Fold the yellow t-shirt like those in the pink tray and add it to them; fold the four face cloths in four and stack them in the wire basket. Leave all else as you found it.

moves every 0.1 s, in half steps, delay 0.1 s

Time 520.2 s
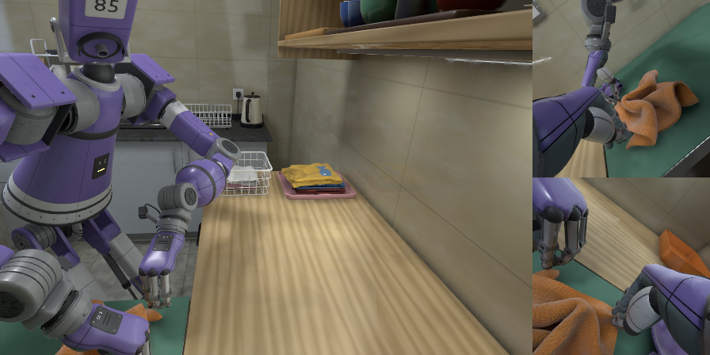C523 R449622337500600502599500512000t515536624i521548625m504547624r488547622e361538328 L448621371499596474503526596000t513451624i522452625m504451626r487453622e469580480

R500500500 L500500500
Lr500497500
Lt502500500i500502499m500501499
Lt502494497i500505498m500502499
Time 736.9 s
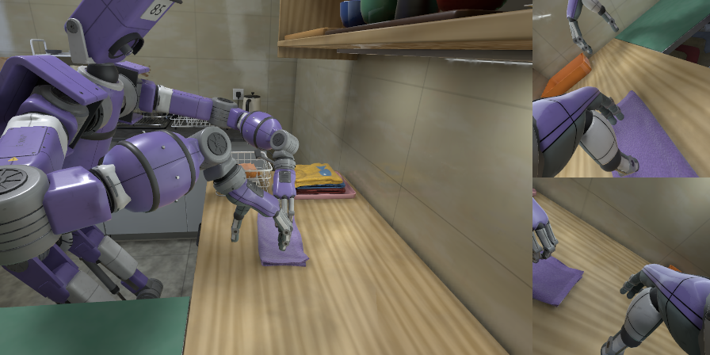C523 R497591386497600502600503501083t515498625i521596626m504596626r487596622e420546329 L513616449500600500498500600065t515493624i521414625m504413625r487413622e464556523

R451472471 L500536500
R449472471 L500536500
R452476477500500498500 L500532500
R459480482 L500526500
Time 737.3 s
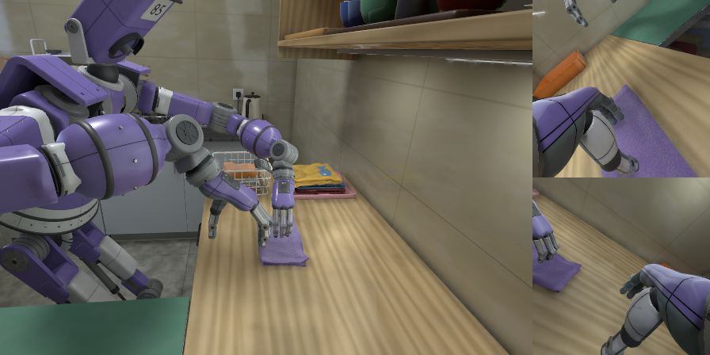C523 R488586381499600500600501500083t515498625i521596626m504596626r487596622e411538326 L513623449500600500499500600065t515493624i521414625m504413625r487413622e463559521

R470484486 L500522500
R478490491500500500500 L500516500
R489494496
L500504500
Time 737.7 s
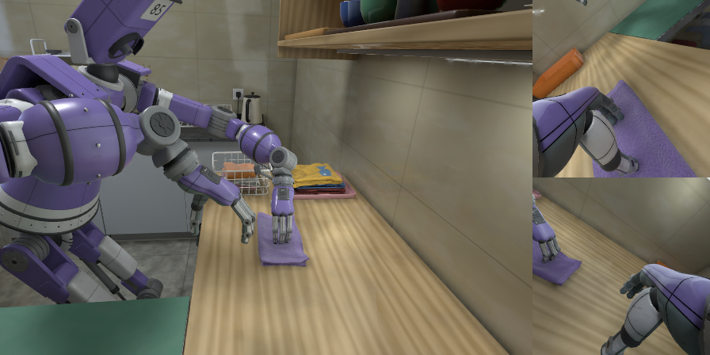C523 R480582378500600500600500500083t515498625i521596626m504596626r487596622e401530325 L513628449500600500499500600065t515493624i521414625m504414625r487413622e463562520

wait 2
L500502500
Lt499499500
Lt500494500i500505500m500505500r500505500
L499502496
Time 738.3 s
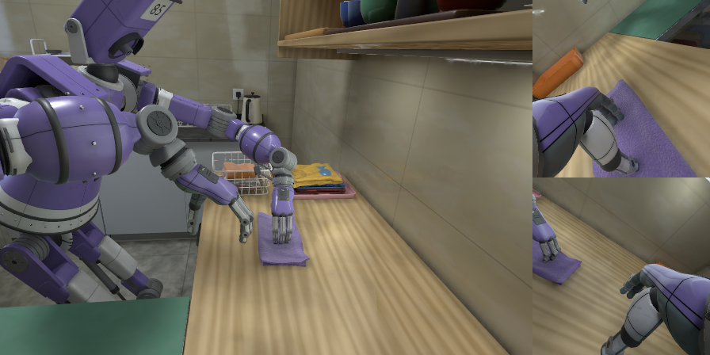C523 R480582378500600500600500500083t515498625i521596626m504596626r487596622e401530325 L513628449500600500499500600065t515494624i521414625m504414625r487413622e463562520

L501502494i500505500m500505500r500505500e503494493
L501502494t500495500i500505500m500505500r500505500
L501502494i500505500m500505500r500505500
L499504494t500496500i500505500m500505500r500505500
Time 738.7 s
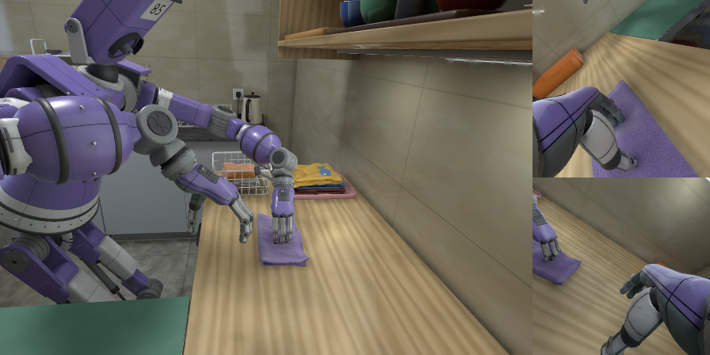C523 R480582378500600500600500500083t515498625i521596626m504596626r487596622e401530325 L513628447500600500499500600054t515488624i521419625m504419625r488420622e463561519

L499502494t500496500i500505500m500505500r500505500
L499502494t500496500i500505500m500505500r500506500
L501502494t500495500i500505500m500505500r500506500
L501502494t500495500i500505500m500505500r500506500
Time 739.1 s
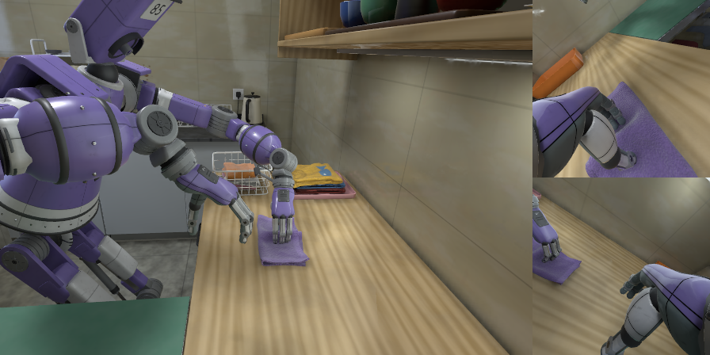C523 R480582378500600500600500500083t515498625i521596626m504596626r487596622e401530325 L513628446500600500499500600045t515485624i521425625m504425625r488426622e463561518

L501502494t500495500i500505500m500505500r500506500
L501504494t500495500i500505500m500505500r500506500
L499504494t500495500i500506500m500505500r500506500
L499502494t500495500i500506500m500505500r500506500
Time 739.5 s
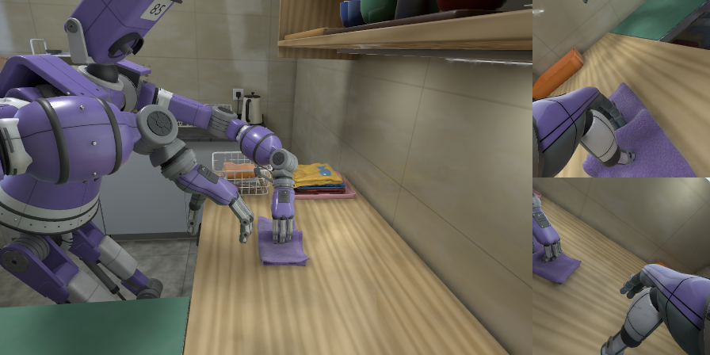C523 R480582378500600500600500500083t515498625i521596626m504596626r487596622e401530325 L513628445500600500499500600034t515480625i521431626m504431625r488434622e464561516

L501502496t500494500i500506500m500505500r500506500
L501502496t500494500i500506500m500505500r500506500
L501502494t500494500i500506500m500505501r500506499
L499504494t500493499i500507499m500505500r500506499
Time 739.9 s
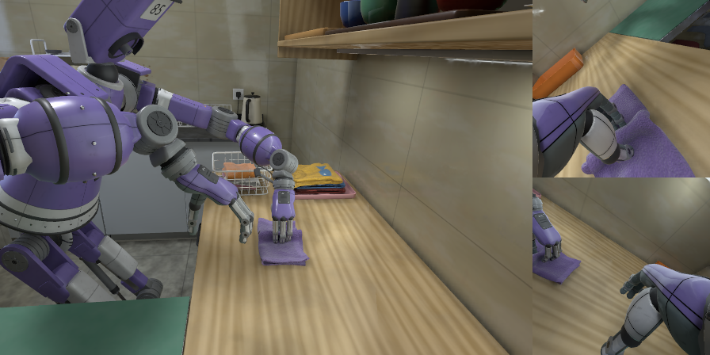C523 R480582378500600500600500500083t515498625i521596626m504596626r487596622e401530325 L513628443500600500499500600023t515475625i521438626m504438625r487441622e464561515

L499504494t500493500i500507500m500505500r500506500
L499504494t500493500i500506500m500506500r500505500
L501502492t500493500i500507500m500505500r500505500
Lt500496499i500508499m500506500r500505500
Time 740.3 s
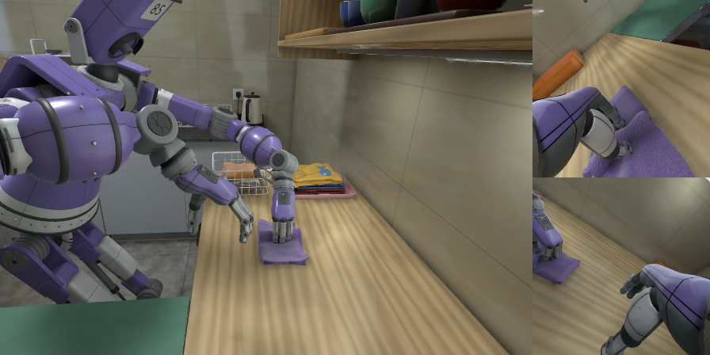C523 R480582378500600500600500500083t515498625i521596626m504596626r487596622e401530325 L513628442500600500499500600012t515471625i521444626m504444626r487448622e464561514

L499504494i500508498m500506500
L499504494i499504498m500506499
L499504496t501485497i499506498m500503498
Lt503468490i498514494m501506496
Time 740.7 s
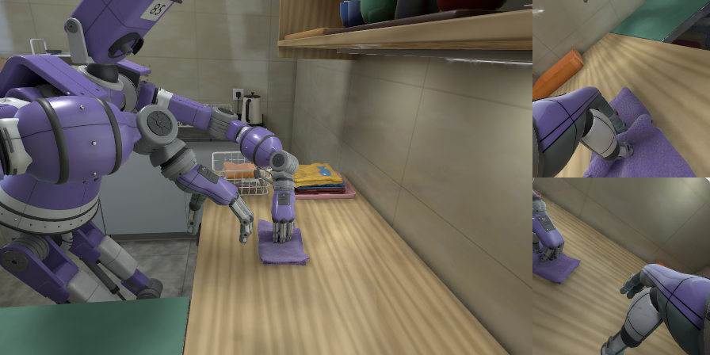C523 R480582378500600500600500500083t515498625i521596626m504596626r487596622e401530325 L513628441500600500499500600010t515474626i521450626m504449626r487453622e464561513

Lt505454480i498521489m501510494
Lt506452476i497525487m501512493
Li497526486
Lt506454476m501513493
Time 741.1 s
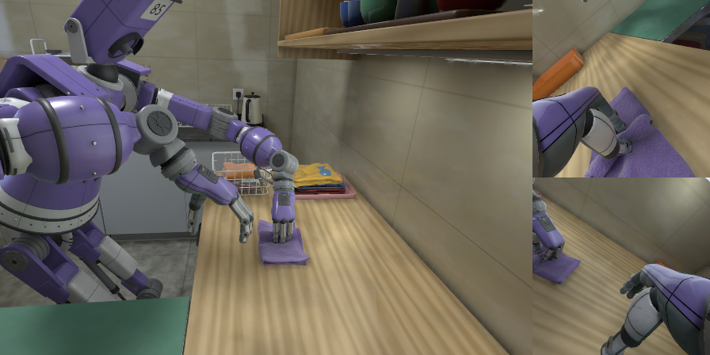C523 R480582378500600500600500500083t515498625i521596626m504596626r487596622e401530325 L513628441500600500499500600005t515469625i521449626m504449625r487453622e464561513

hold
L500500498
L500492498
L500480498
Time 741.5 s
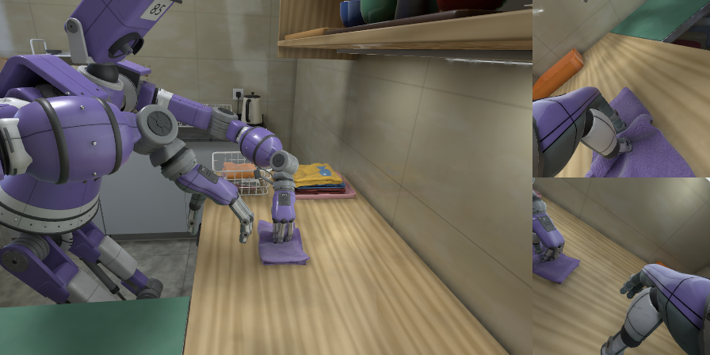C523 R480582378500600500600500500083t515498625i521596626m504596626r487596622e401530325 L514628440500600500499500600004t516469625i522449626m508450625r487453622e464561513

L500470500
L500462500
L500454502e506470513
L500450500e506466513
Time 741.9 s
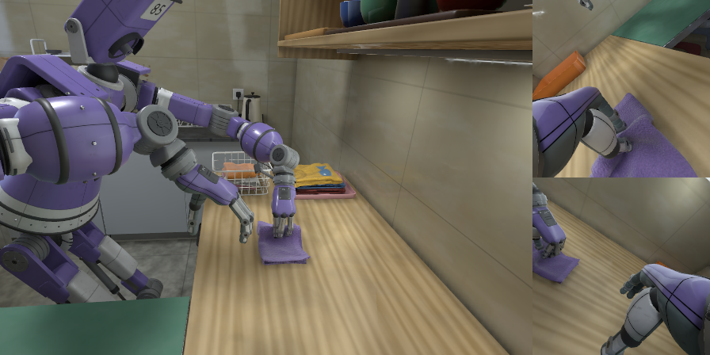C523 R480582378500600500600500500083t515498625i521596626m504596626r487596622e401530325 L513622440500600500499500600004t516468625i522449626m508450625r487453622e465559515

L500450500
L500450500
L500450500
L500452500
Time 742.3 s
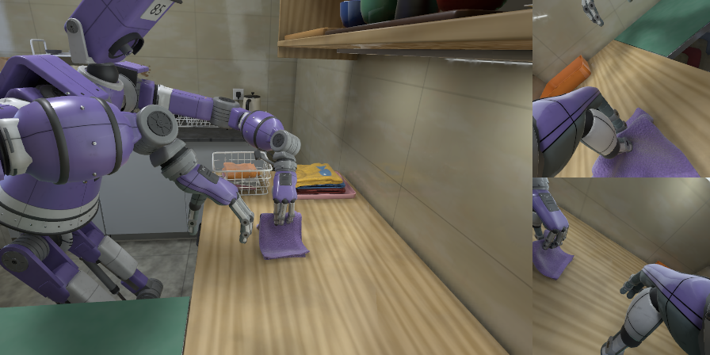C523 R480582378500600500600500500083t515498625i521596626m504596626r487596622e401530325 L514611440500600500499500600004t516468625i522449626m508450625r487453622e466552517

L500450500
L500448500
L500450500e505466503
L500454500
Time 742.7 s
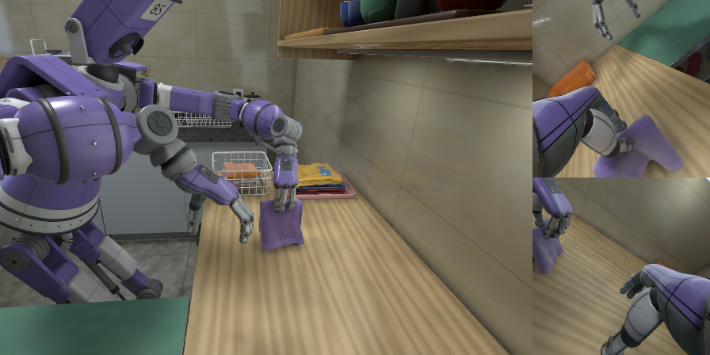C523 R480582378500600500600500500083t515498625i521596626m504596626r487596622e401530325 L513601440500600500499500600004t516468625i522449626m508450625r487453622e467547519

L500460500
L500466500
L500472500
L500484500
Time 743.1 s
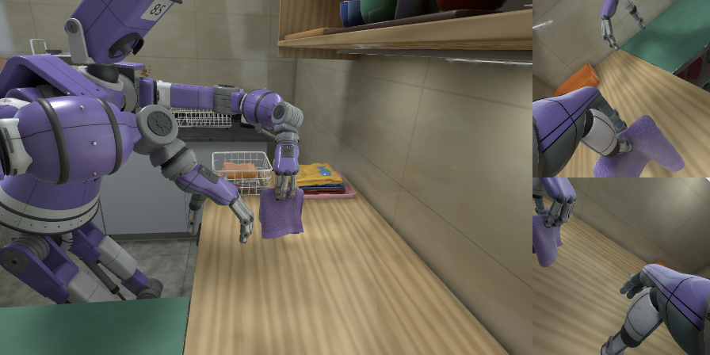C523 R480582378500600500600500500083t515498625i521596626m504596626r487596622e401530325 L514592440500600500499500600004t516468625i522449626m508450625r487453622e467542519

L500494500
hold
hold
hold
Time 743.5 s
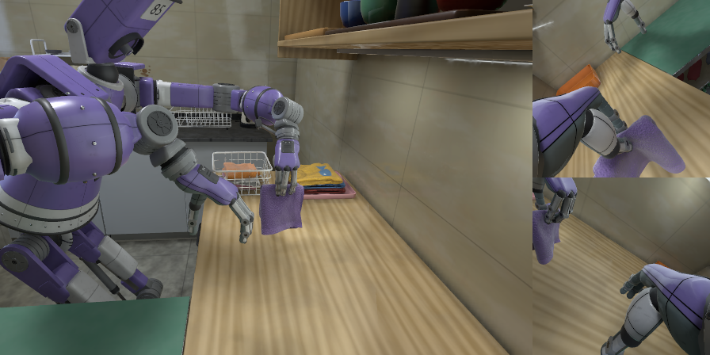C523 R480582378500600500600500500083t515498625i521596626m504596626r487596622e401530325 L513590440500600500499500600004t516468625i522449626m508450625r487453622e467541519

hold
hold
hold
hold
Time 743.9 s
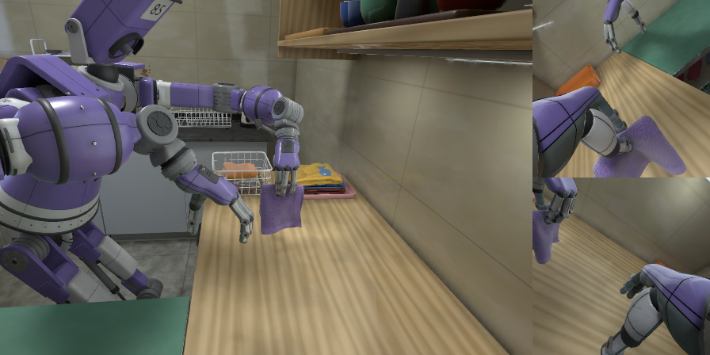C523 R480582378500600500600500500083t515498625i521596626m504596626r487596622e401530325 L513590440500600500499500600004t516468625i522449626m508450625r487453622e467541519

hold
hold
hold
hold
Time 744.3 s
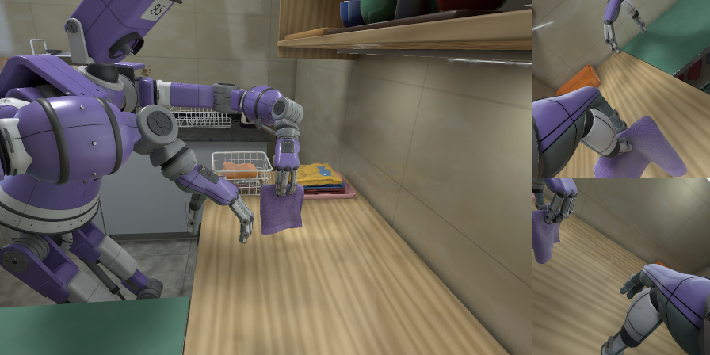C523 R480582378500600500600500500083t515498625i521596626m504596626r487596622e401530325 L513590440500600500499500600004t516468625i522449626m508450625r487453622e467541519

hold
L495496507500498500500
L490490514502494500500
L487486520502490500500
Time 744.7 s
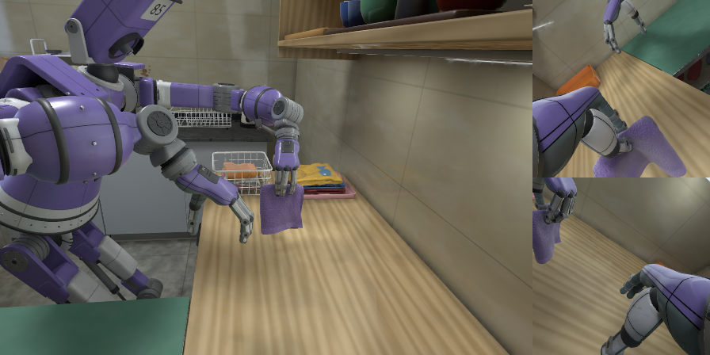C523 R480582378500600500600500500083t515498625i521596626m504596626r487596622e401530325 L513589441500600500498500600004t516468625i522449626m508450625r487453622e467541520

L486484524502490502500
L482482529502488502500
L479480532504484501500
L473476538504482501500
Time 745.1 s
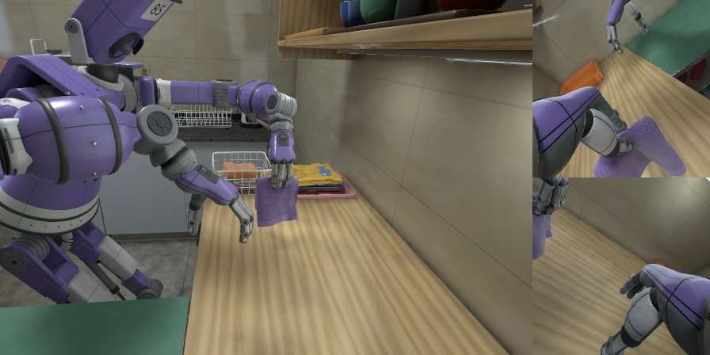C523 R480582378500600500600500500083t515498625i521596626m504596626r487596622e401530325 L510586446500600501490499600004t515469625i522449626m508449625r487453622e465538527

L470474543504482501500e475468550
L467474548504480501500
L463472550505476503500
L460474555507474503500
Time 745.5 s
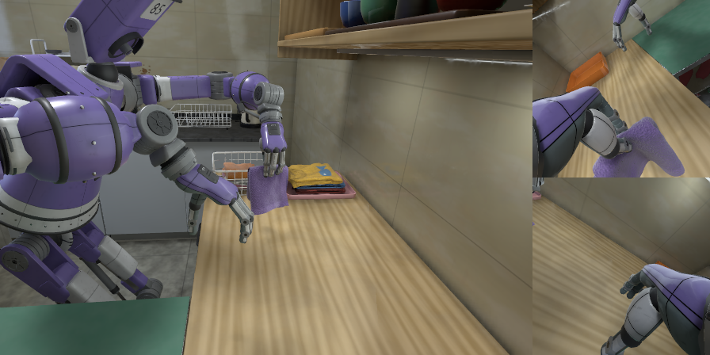C523 R480582378500600500600500500083t515498625i521596626m504596626r487596622e401530325 L504581455499600504477495597004t515469625i522450626m508449625r487453622e460532538

L456474559507474503500
L456480559507472503500
L456482559507472505500e453474550
L458486555507472507500
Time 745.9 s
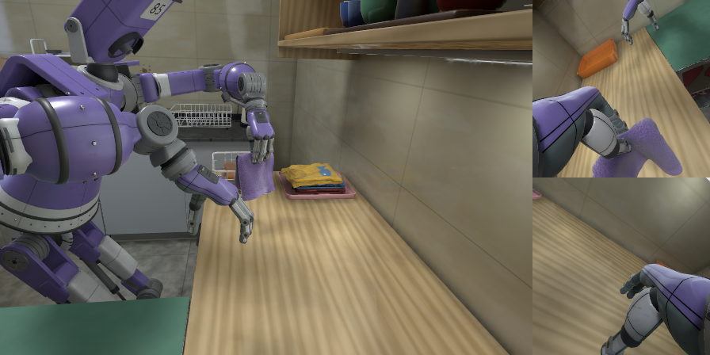C523 R480582378500600500600500500083t515498625i521596626m504596626r487596622e401530325 L493575469495600508455490589004t514469625i522450626m508449625r487453622e448525553

L459488551509470507500
L457490551509470509500
L457488551507470509500t507454476
L455490551507470509500
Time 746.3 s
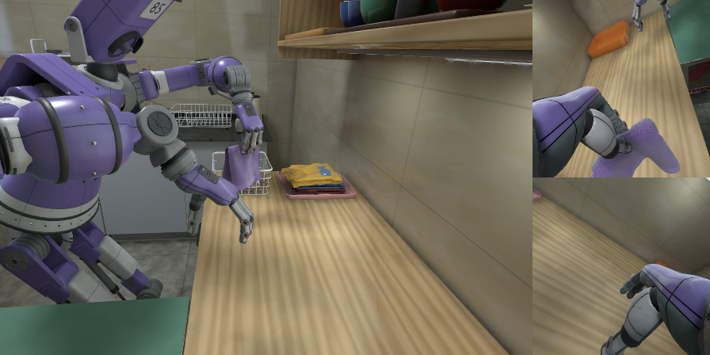C523 R480582378500600500600500500083t515498625i521596626m504596626r487596622e401530325 L485573479489599512440484578004t513469625i522450626m508449625r487452622e441523558

L455492551507470509500
L455492551509470509500
L457492549509470509500
L457494551507470509500
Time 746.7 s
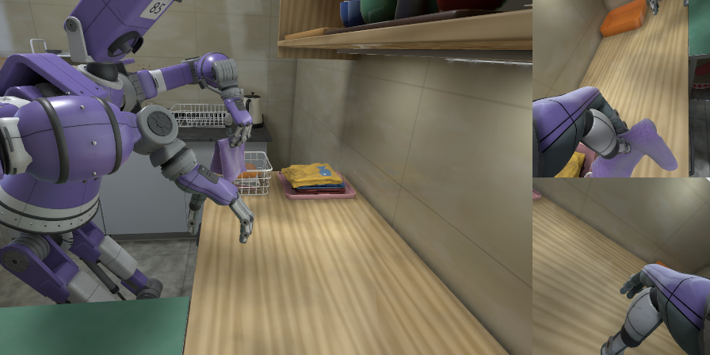C523 R480582378500600500600500500083t515498625i521596626m504596626r487596622e401530325 L475571490480597513425476562004t513469625i522450625m508449625r487452622e432522565

L456496553508470511500
L457498553508472511500
L458498555507470509500
L462500554505470509500
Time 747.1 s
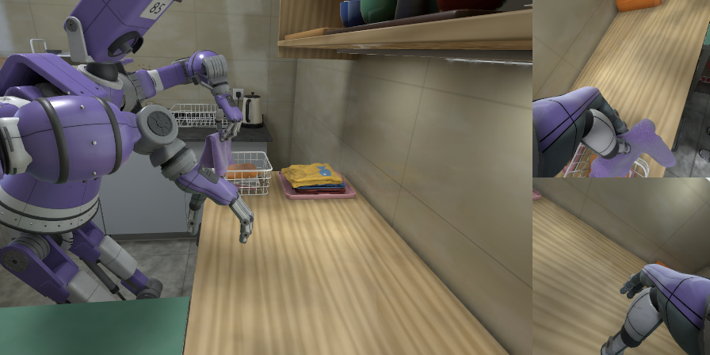C523 R480582378500600500600500500083t515498625i521596626m504596626r487596622e401530325 L466570501471595513416468543004t512469625i522451625m508449625r487452623e421524571

L464500554504470512500
L464502556504470512500
L464504558504470512500
L465504560502470512500
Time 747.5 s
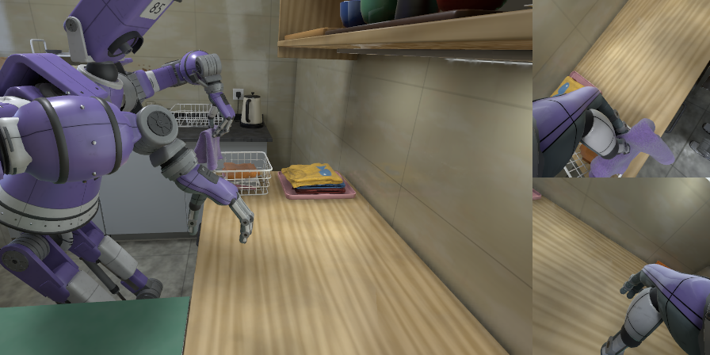C523 R480582378500600500600500500083t515498625i521596626m504596626r487596622e401530325 L456570514461592507410460520004t511469625i522451625m508449625r487452623e406528576

L464504558502470510500
L468506553502472510500
L471508547502474510500
L473508538502476510500
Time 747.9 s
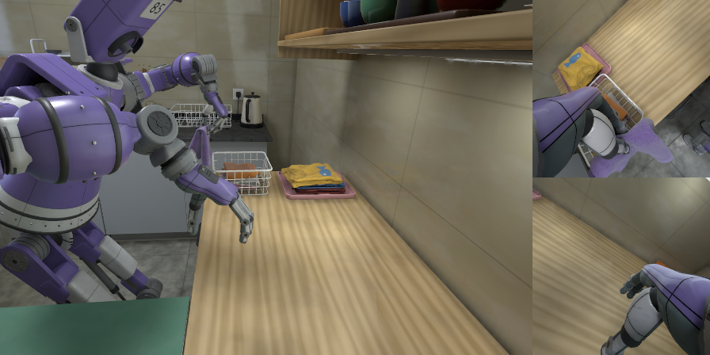C523 R480582378500600500600500500083t515498625i521596626m504596626r487596622e401530325 L449571525455589500411455503004t510469625i522451625m508449626r487452623e396532577

L477508534503478508500e468520501
L478514530503480508500e467522499
L480522525501482506500e469520497
L483526519501486504500e467516497
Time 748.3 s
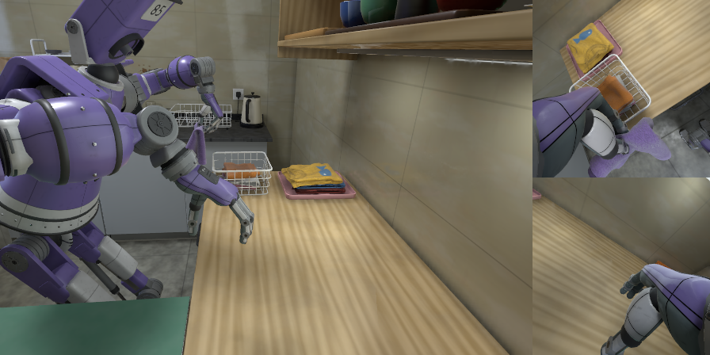C523 R480582378500600500600500500083t515498625i521596626m504596626r487596622e401531325 L444573532450586493415450488004t510469625i522452625m508449626r487451623e389536577

L486528514500490502500e471516496
L489526510500494502500
L493522507500494502500
L497512505
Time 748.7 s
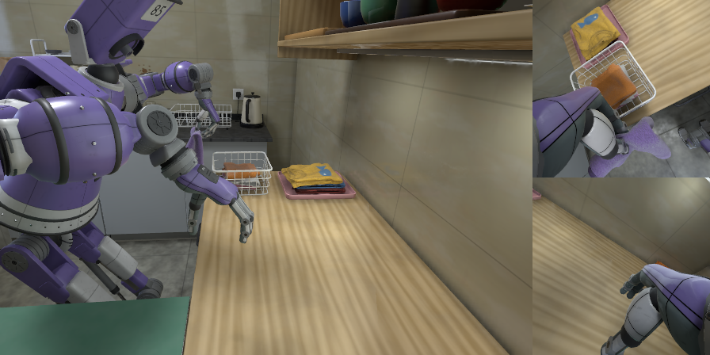C523 R480582378500600500600500500083t515498625i521596626m504596626r487596622e401531325 L441579535449585488417448481004t509469625i522452625m508449626r487451623e383539577

hold
L500500500
hold
hold
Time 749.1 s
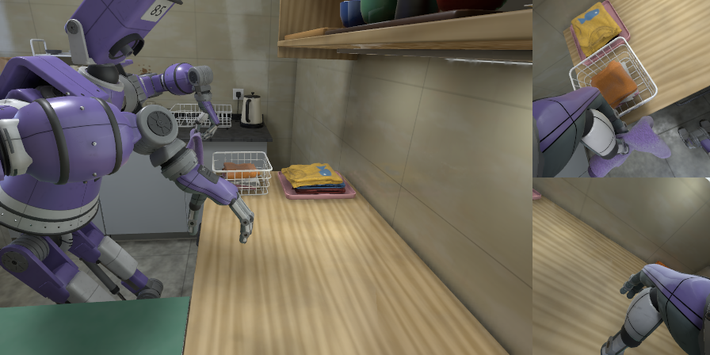C523 R480582378500600500600500500083t515498625i521596626m504596626r487596622e401531325 L440580536449585488417448479004t509469625i522452625m508449626r487451623e382540577

E510500
E536500
E570500
E599500
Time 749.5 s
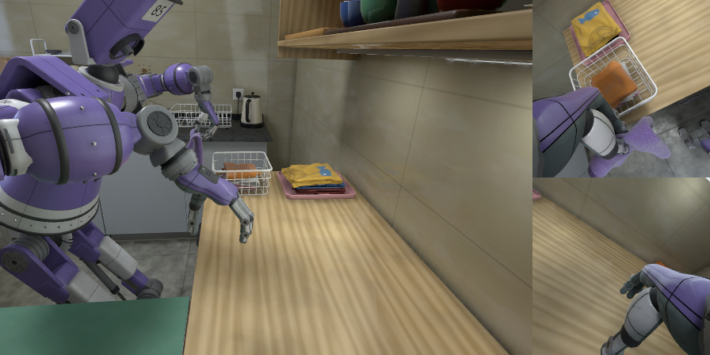C523 R480582378500600500600500500083t515498625i521596626m504596626r487596622e401531325 L440580536449585488417448479004t509469625i522452625m508449626r487451623e381540577

E613500
E608500
E585500
hold
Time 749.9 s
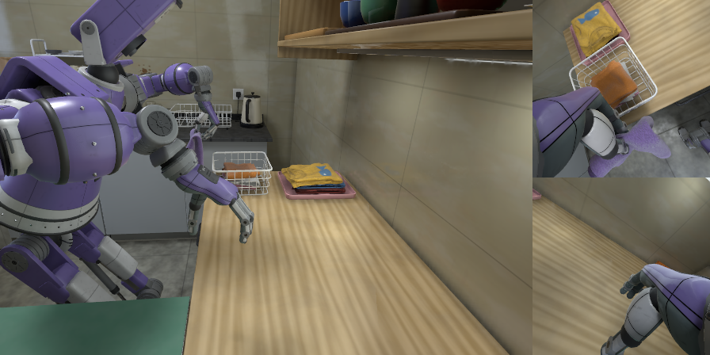C523 R480582378500600500600500500083t515498625i521596626m504596626r487596622e401531325 L440580536449585488417448479004t509469625i522452625m508449626r487451623e381540577

hold
hold
hold
R498500499
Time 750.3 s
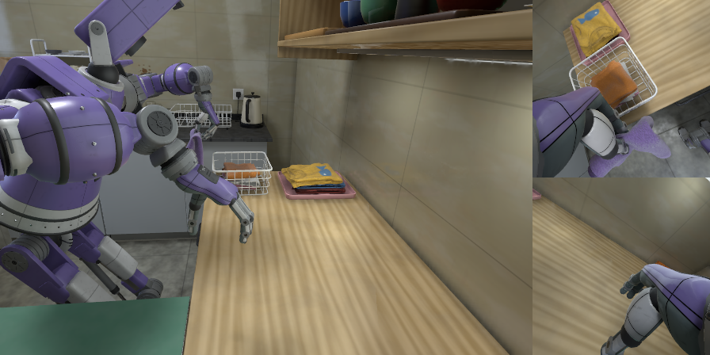C523 R480582378500600500600500500083t515498625i521596626m504596626r487596622e401531325 L440580536449585488417448479004t509469625i522452625m508449626r487451623e382540577

hold
hold
L502504501
L506508501
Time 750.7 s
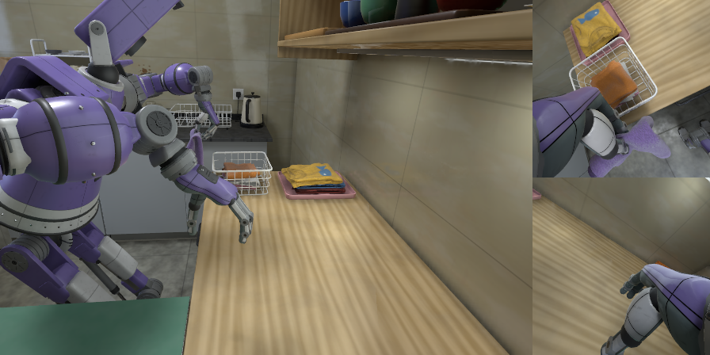C523 R480582378500600500600500500083t515498625i521596626m504596626r487596622e401531325 L440580536449585488417448479004t509469625i522452625m508449626r487451623e382540577

L508510502
L510512503501500498500
L511516504
L516516504
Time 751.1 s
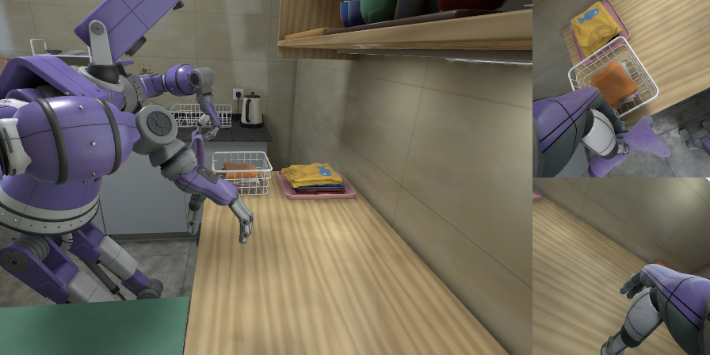C523 R480582378500600500600500500083t515498625i521596626m504596626r487596622e401531325 L442582536450585488417448479004t509469625i522452625m508449626r487451623e382539577

L520516504499500497500
L524516506
L528512506501500498500
L532510508
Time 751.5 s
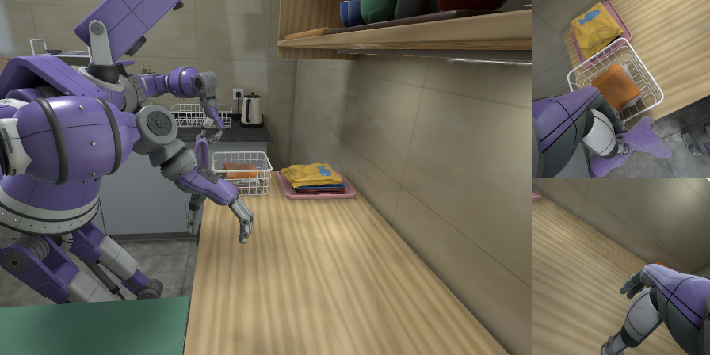C523 R480582378500600500600500500083t515498625i521596626m504596626r487596622e401531325 L447586538451586488416449480004t509469625i522452625m508449626r487451623e386538577

L535510507502500496500
L535508507
L535506507
L534508509499498497500
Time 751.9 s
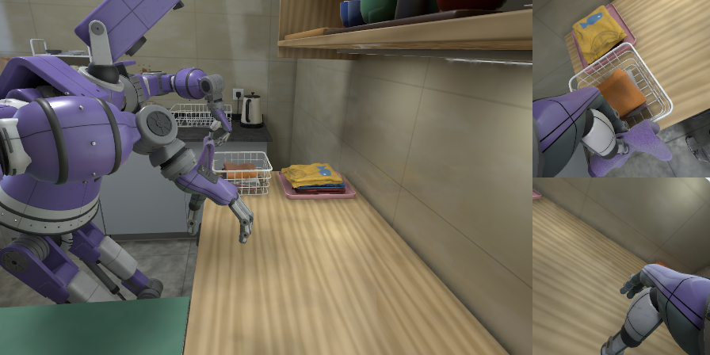C523 R480582378500600500600500500083t515498625i521596626m504596626r487596622e401531325 L453588539452587489415451479004t509469625i522452625m508449626r487451623e390537577

L534510509500498496500
L534512509503500495500
L534512509
L535514507500500496500
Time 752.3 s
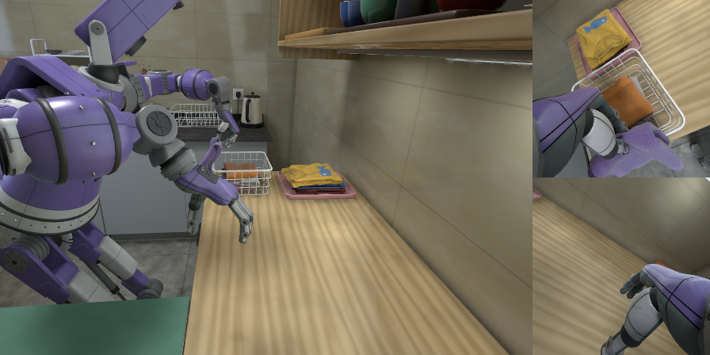C523 R480582378500600500600500500083t515498625i521596626m504596626r487596622e401531325 L461590541455588489414453479004t509469625i522451625m508449626r487451623e396536577

L533514507500500496500
L532514508501500494500
L532514508501500494500e521492500
L532512508501500494500e522492498
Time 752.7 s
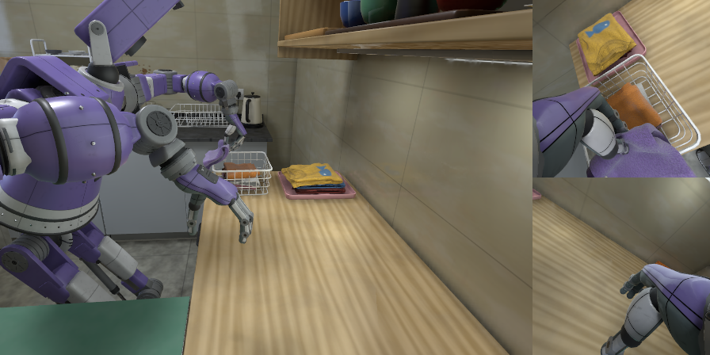C523 R480582378500600500600500500083t515498625i521596626m504596626r487596622e401531325 L468593543457590489413456479004t509468625i522451625m508449626r487451623e400535577

L534512509502500492500e518492501
L532512508502500492500
L533510507503500490500
L532514508503498490500
